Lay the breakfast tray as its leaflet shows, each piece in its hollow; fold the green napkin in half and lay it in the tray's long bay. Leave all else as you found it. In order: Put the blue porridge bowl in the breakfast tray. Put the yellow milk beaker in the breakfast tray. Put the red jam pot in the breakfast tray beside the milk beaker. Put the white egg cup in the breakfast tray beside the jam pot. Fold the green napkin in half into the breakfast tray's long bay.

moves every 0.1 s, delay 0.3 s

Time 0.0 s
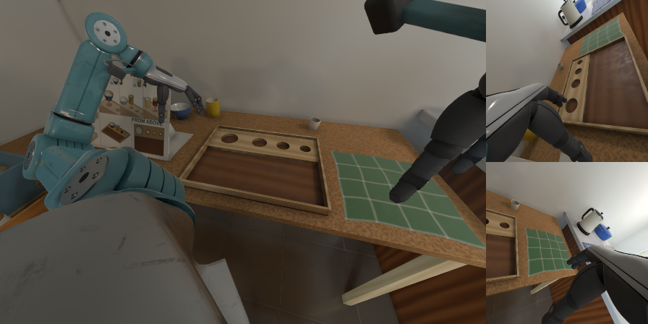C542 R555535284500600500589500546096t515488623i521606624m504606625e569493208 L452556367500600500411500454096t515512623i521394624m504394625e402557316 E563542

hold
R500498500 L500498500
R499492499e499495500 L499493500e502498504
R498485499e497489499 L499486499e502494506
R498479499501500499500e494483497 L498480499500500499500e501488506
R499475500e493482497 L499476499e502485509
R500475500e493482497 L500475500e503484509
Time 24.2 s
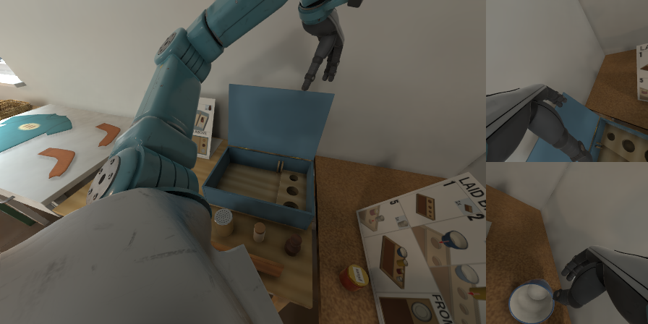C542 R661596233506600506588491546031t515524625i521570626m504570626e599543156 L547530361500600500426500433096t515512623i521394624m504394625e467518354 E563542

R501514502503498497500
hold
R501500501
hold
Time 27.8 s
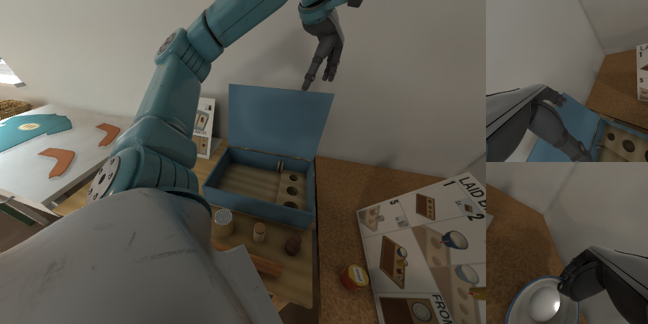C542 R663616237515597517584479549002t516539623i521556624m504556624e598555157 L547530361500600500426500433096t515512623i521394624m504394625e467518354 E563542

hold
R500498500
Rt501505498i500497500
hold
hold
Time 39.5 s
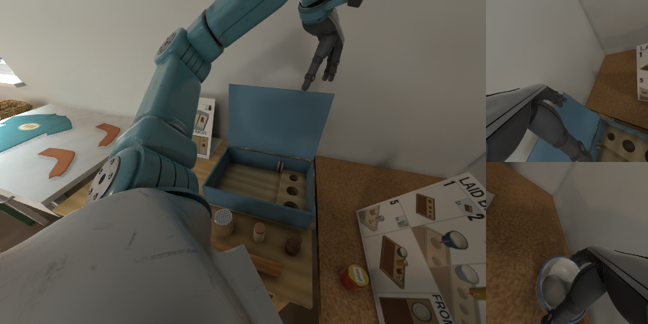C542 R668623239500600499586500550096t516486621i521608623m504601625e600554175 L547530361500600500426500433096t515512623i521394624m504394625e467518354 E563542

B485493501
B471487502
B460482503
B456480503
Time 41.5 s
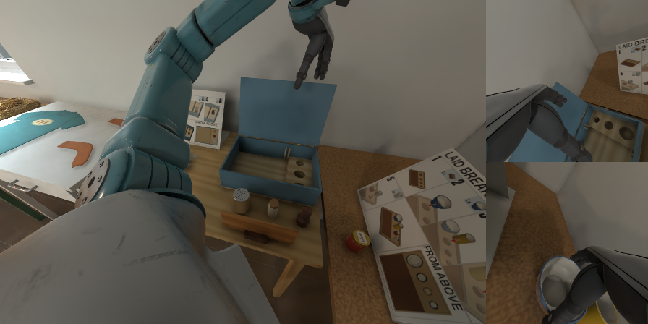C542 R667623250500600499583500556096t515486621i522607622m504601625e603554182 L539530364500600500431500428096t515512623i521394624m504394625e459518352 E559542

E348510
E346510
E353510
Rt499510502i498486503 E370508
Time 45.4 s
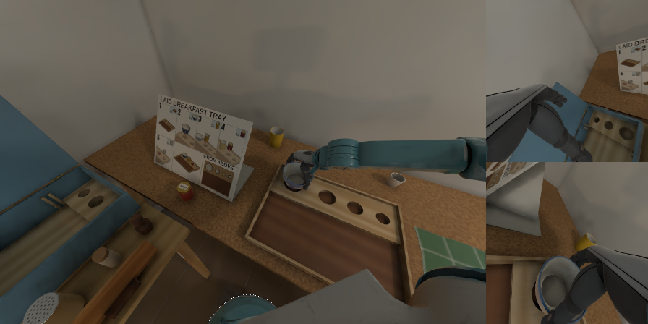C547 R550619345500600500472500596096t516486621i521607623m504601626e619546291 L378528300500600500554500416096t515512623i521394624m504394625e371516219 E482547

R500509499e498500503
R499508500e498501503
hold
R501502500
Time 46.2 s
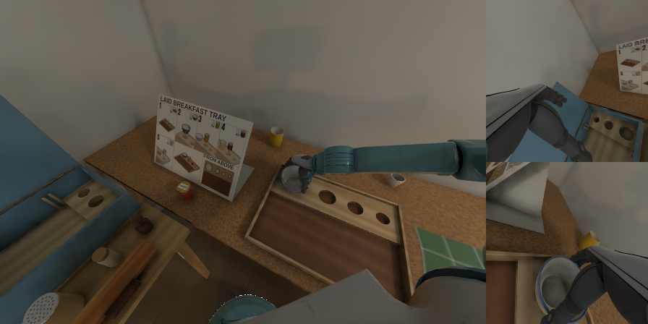C547 R549624345500600500472500596096t516485621i522607623m504600626e618546292 L378528300500600500554500416096t515512623i521394624m504394625e371516219 E482547

Rt500499499i500501499m500501500
Rt500499499i500500499m500502500
Rt500499499i499501499m500502500
Rt499498499i499504498m500503500
Rt504492496i499509494m500513495
Rt499491495i499509493m500514493
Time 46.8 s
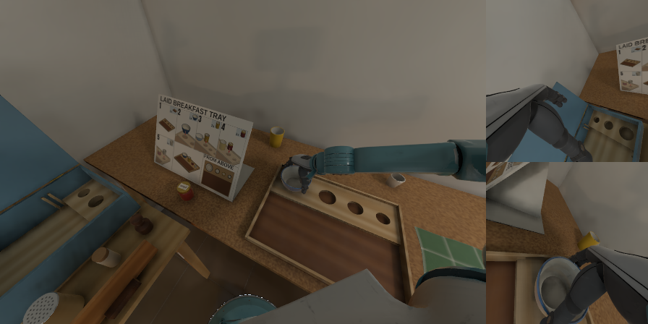C547 R549624345500600501472499596096t516482620i523612622m504602626e618547292 L378528300500600500554500416096t515512623i521394624m504394625e371516219 E482547

Rt498494496i499509491
Rt497500499i499504495m501506496
Rt499503501i500498500
Ri500496503
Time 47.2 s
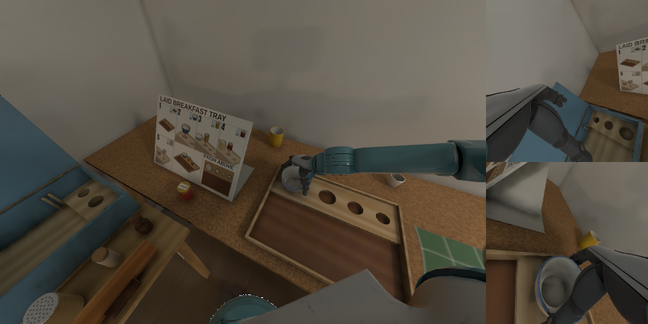C547 R550624345500600500472500596096t517474616i522619618m503614621e618547292 L378528300500600500554500416096t515512623i521394624m504394625e371516219 E482547

Rt500501501i500496503
hold
hold
hold
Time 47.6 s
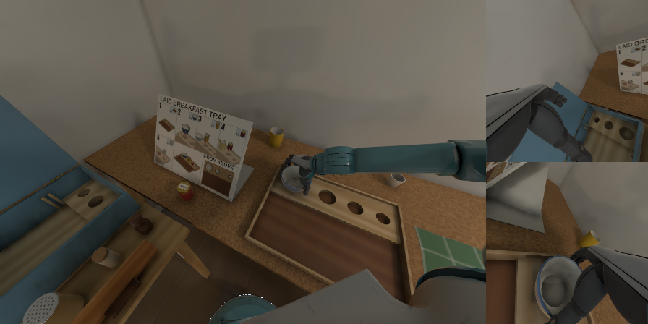C547 R550624345500600500472500596096t515476616i521618616m504618618e618547292 L378528300500600500554500416096t515512623i521394624m504394625e371516219 E482547

R500491500t500499499i500501499m500501499
R500480501
R499468505
R498461512500501500500
R496465527500503500500
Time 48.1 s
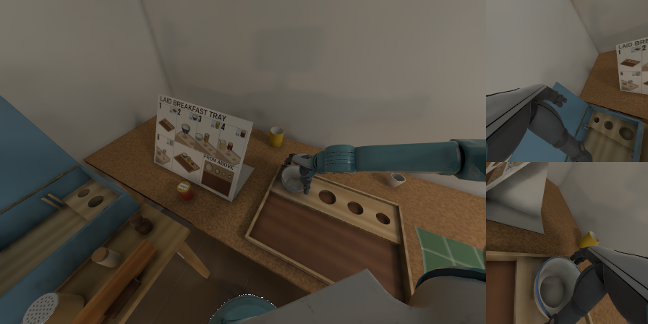C547 R550623345500600500472500596096t515476616i521617617m504618618e618546292 L378528300500600500554500416096t515512623i521394624m504394625e371516219 E482547

R494474543500504500500
R493482552500505500500
R492487555500506500500e474494528
R492490555500506500500e469495529
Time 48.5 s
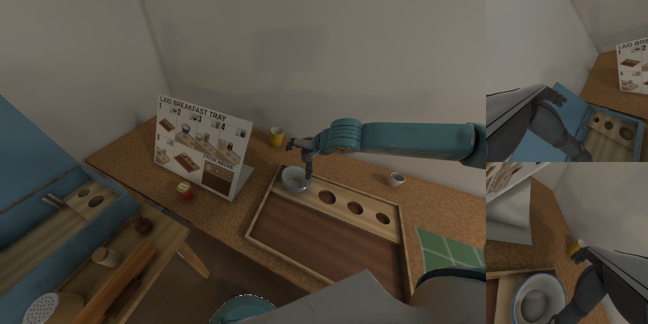C547 R549607353500600500474500597096t515475615i521618616m504619617e618543292 L378527300500600500554500416096t515512623i521394624m504394625e371516219 E482547

R492491555501506500500e467495528
R493492555501506500500
R493492556501505500500
R493493556501505500500
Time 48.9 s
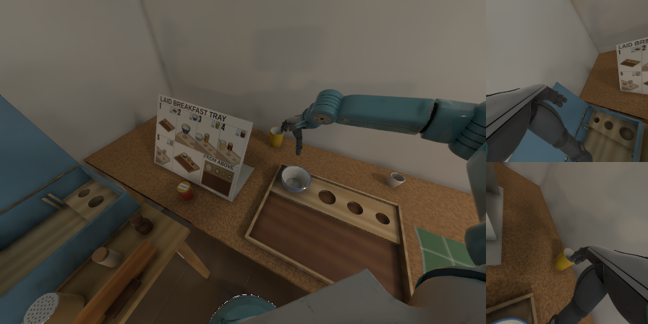C547 R545602376500600499482501598096t515475615i521618616m504619617e607541304 L378528300500600500554500416096t515512623i521394624m504394625e371517219 E482547

R493498554501506500500
R494511544501505500500
R496524532501503499500
R499527517
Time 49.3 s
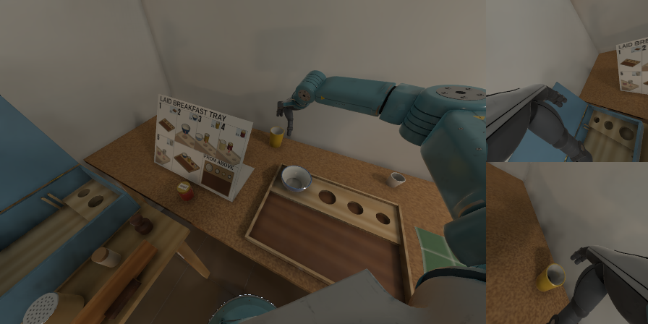C547 R542599399499600499490501600096t515475615i521618616m504619617e590540315 L378528300500600500554500416096t515512623i521394624m504394625e371516219 E482547

R500523506
R501514501
R501506500
hold
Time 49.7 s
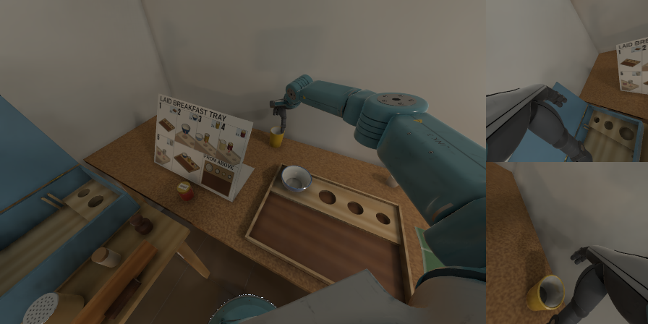C547 R540607410500600499494501600096t515475615i521618616m504619617e571546321 L378528300500600500554500416096t515512623i521394624m504394625e371516219 E482547

hold
hold
R500506500501501500500t500504503i500497503m500495504
R500512499
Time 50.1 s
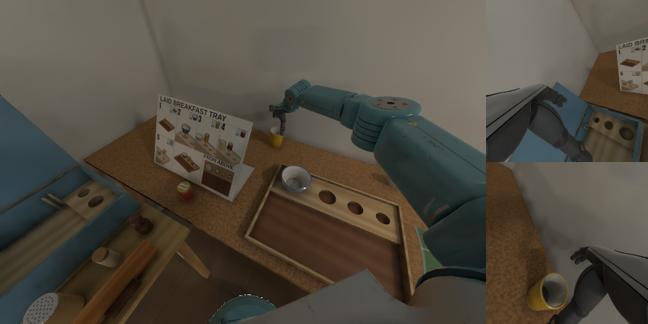C547 R541609411500600500494500600096t515475615i521618616m504619617e570548321 L378528300500600500554500416096t515512623i521394624m504394625e371516219 E482547

R500517499t500504503i500496503m500495503
R501518500t500503501i500494504m500494503
R500517500t500502501i500493504m500494503
R500513500t500502501i500494504
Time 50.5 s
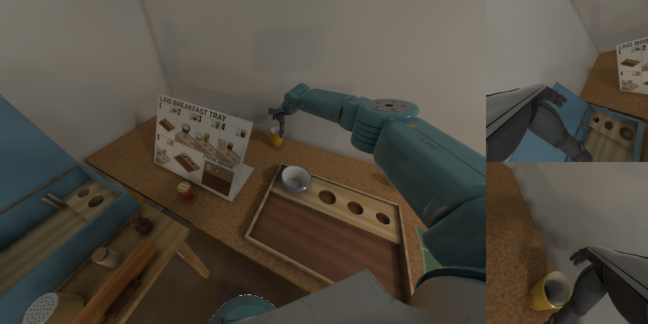C547 R541612410500600501495499600096t515478618i521616618m504615621e571549321 L378528300500600500554500416096t515512623i521394624m504394625e371516219 E482547

R500508500t500502501i500492503m500495502
Rt500502501i500494503m500496502
Rt500504502i500495502m500496501
Rt500504503m500496501
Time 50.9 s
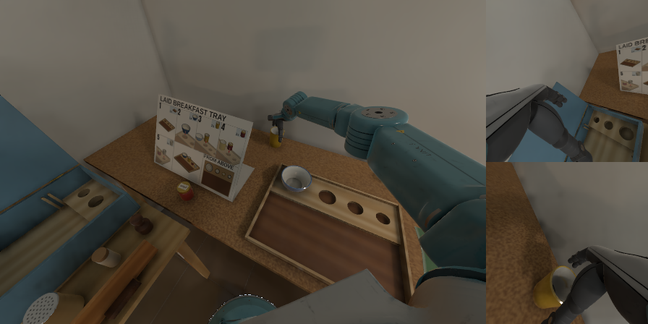C547 R541619410500600500495500600096t515481619i521609623m504609624e568553320 L378528300500600500554500416096t515512623i521394624m504394625e371516219 E482547

Rt500504503i500498501m500494500
Rt500505502i500494500
Rt500506502i500496500m500495500
Rt500508502i500496500m500495500
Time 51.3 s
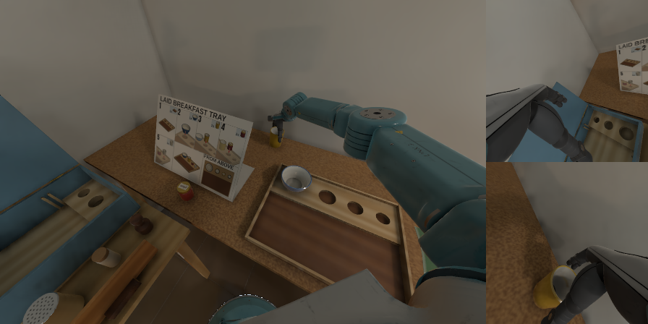C547 R541619410500600501495499600096t515484621i521604625m504605625e568553320 L378528300500600500554500416096t515512623i521394624m504394625e371516219 E482547

Rt500507501i500495500m500495500
Rt500505500m500495500
Rt500503500i500495500m500495500
Rt500504500i500496500m500495500
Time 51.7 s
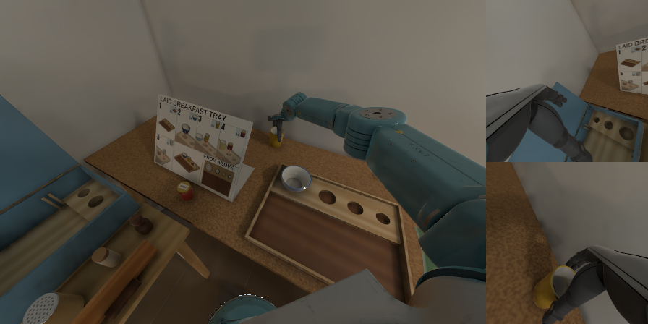C547 R541619410500600501495499600090t515492624i521598625m505597625e568553320 L378528300500600500554500416096t515512623i521394624m504394625e371516219 E482547

Rt500505500i500496500m500495500
Rt500505500i500495500m500495500
Rt500505500i500495500m500495500
Rt500505500i500495500m500495500
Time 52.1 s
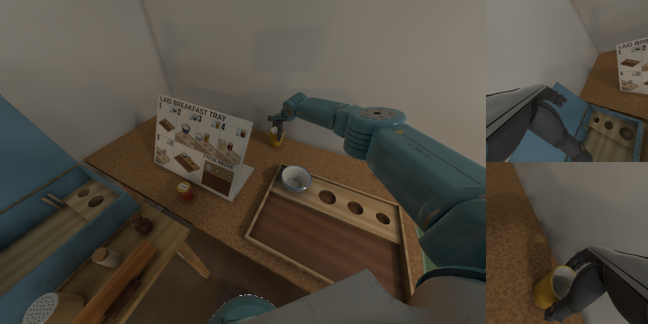C547 R541619410500600501495499600081t515497624i521592625m505592625e568553320 L378528300500600500554500416096t515512623i521394624m504394625e371516219 E482547

Rt500505500i500495500m500495500
Rt500505500i500495500m500495500
Rt500499500i500495500m499495500
Ri500495500m499495500
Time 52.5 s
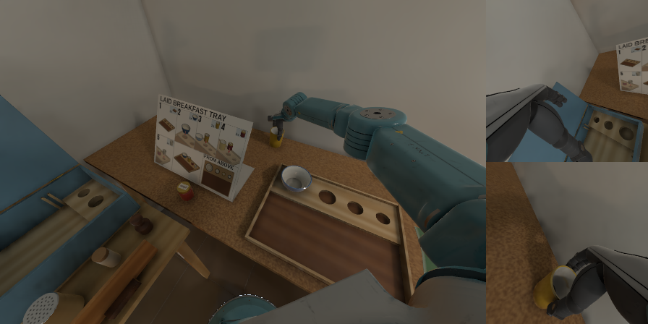C547 R541619410500600501495499600067t515504624i521586625m505585625e568553320 L378528300500600500554500416096t515512623i521394624m504394625e371516219 E482547

Ri500501500m500499500
Rt501510500i500497500
Rt501519499i500493499m500498499
Rt501523499i500487499m500494499
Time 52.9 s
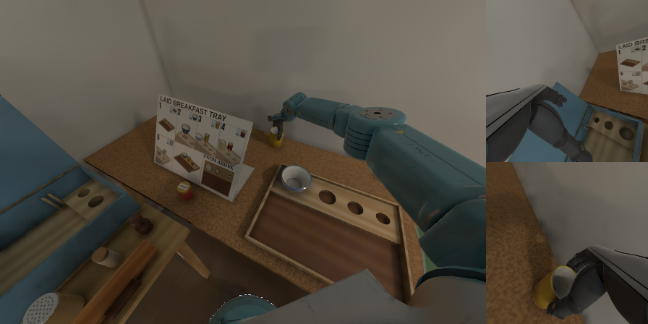C547 R541619410500600501495499600062t515503624i521581625m504580625e568553320 L378528300500600500554500416096t515512623i521394624m504394625e371516219 E482547

Rt501520499m500493499
Rt501520498i500485498m500491498
hold
Rt501521498
R500498500
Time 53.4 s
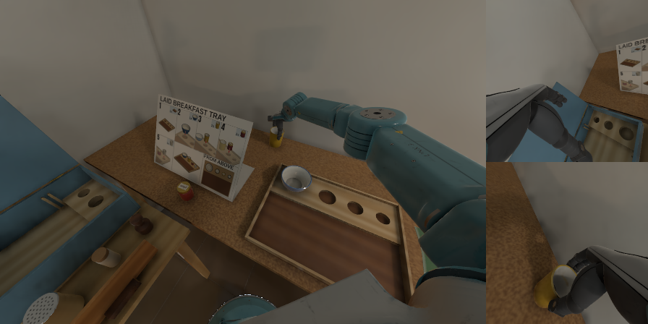C547 R541619410500600501495499600059t515508624i521582625m504581625e568553320 L378528300500600500554500416096t515512623i521394624m504394625e371516219 E482547

R500492500
R500483499
R500472497
R500464493
R498464480500498500500
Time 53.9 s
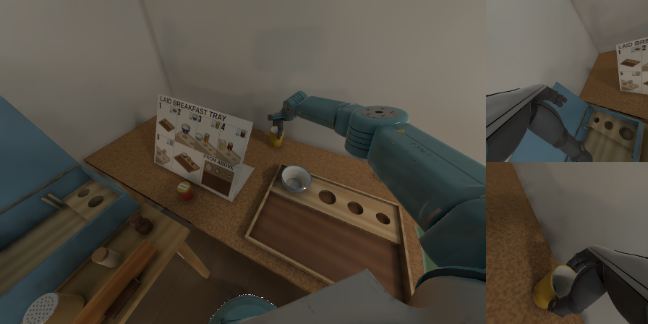C547 R541618410500600500495500600058t515507624i521581625m504580625e568552320 L378528300500600500554500416096t515512623i521394624m504394625e371516219 E482547

R496470467500497500500
R496478457499497500500
R495483453499497500500
R495486454499496501500
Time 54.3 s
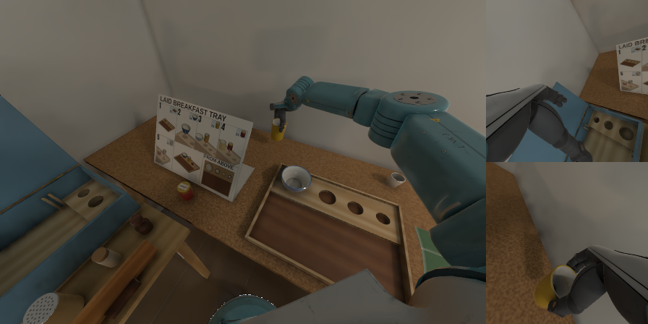C547 R540604404500600501493499600058t515507624i521581625m504580625e578544319 L378528300500600500554500416096t515512623i521394624m504394625e371516219 E482547

R495487459
R497491469499498500500
R498494480499498500500
R498497490
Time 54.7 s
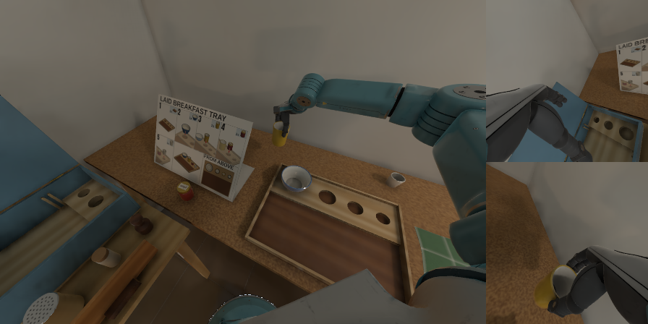C547 R538597388500600501489499599058t515507624i521581625m504580625e594539313 L378528300500600500554500416096t515512623i521394624m504394625e371516219 E482547

hold
hold
hold
B499498497
